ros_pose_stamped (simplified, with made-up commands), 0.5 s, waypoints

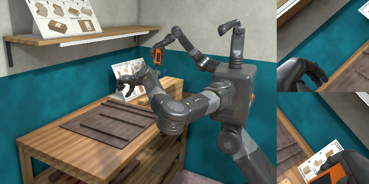R 565 -249 357, 9 0 -100, 93 35 9, 34, tips -3 21 122, 23 66 125, 6 74 126, -12 68 122, -28 68 109. L 497 270 272, 41 -11 -91, -88 23 -42, 38, tips 15 -20 124, 24 -73 125, 6 -73 125, -10 -40 66, -21 -39 60. Base. Camera -141 1244 689, 46 -82 -34, -86 -50 3
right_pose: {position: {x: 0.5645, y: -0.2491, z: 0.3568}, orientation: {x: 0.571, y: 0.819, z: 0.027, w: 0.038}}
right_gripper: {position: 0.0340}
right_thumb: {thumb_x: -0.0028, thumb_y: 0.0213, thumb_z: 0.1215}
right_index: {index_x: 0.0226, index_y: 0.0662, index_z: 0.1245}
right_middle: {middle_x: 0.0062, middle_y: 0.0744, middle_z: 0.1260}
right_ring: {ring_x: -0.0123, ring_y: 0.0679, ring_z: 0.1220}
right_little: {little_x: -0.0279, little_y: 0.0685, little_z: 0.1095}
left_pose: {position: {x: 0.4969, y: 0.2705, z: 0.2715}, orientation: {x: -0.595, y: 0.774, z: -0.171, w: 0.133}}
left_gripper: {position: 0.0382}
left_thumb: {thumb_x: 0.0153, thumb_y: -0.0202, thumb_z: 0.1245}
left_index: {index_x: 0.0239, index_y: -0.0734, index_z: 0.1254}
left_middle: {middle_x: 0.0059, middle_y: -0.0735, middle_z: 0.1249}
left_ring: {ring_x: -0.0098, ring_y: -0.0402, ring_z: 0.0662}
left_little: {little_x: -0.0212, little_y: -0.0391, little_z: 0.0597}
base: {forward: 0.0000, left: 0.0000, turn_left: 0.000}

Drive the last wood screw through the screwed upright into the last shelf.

right_pose: {position: {x: 0.5644, y: -0.2488, z: 0.3474}, orientation: {x: 0.571, y: 0.819, z: 0.026, w: 0.039}}
right_gripper: {position: 0.0190}
right_thumb: {thumb_x: 0.0025, thumb_y: 0.0463, thumb_z: 0.1156}
right_index: {index_x: 0.0214, index_y: 0.0561, index_z: 0.1215}
right_middle: {middle_x: 0.0049, middle_y: 0.0638, middle_z: 0.1230}
right_ring: {ring_x: -0.0114, ring_y: 0.0656, ring_z: 0.1216}
right_little: {little_x: -0.0278, little_y: 0.0684, little_z: 0.1094}
left_pose: {position: {x: 0.4968, y: 0.2706, z: 0.2716}, orientation: {x: -0.595, y: 0.774, z: -0.171, w: 0.132}}
left_gripper: {position: 0.0384}
left_thumb: {thumb_x: 0.0154, thumb_y: -0.0202, thumb_z: 0.1245}
left_index: {index_x: 0.0239, index_y: -0.0736, index_z: 0.1254}
left_ring: {ring_x: -0.0099, ring_y: -0.0402, ring_z: 0.0668}
left_little: {little_x: -0.0205, little_y: -0.0386, little_z: 0.0598}
